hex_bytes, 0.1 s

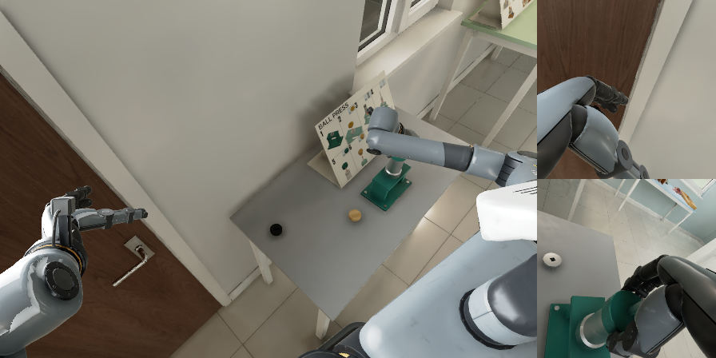R 363 870 687, -1 100 0, 98 1 18, 51, tips 17 14 123, 27 81 125, 6 81 125, -14 42 56. L -308 421 259, 29 66 69, 94 -5 -35, 96, tips 17 13 122, 29 -106 123, 6 -107 125, -18 -107 121. Camera 1102, -8 82 57, 99 10 0

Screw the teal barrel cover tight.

8007FE8007FD7FF80BA148008008008008008008008008008008008007FF8007FF801800800000800800800800800800800800800800800800
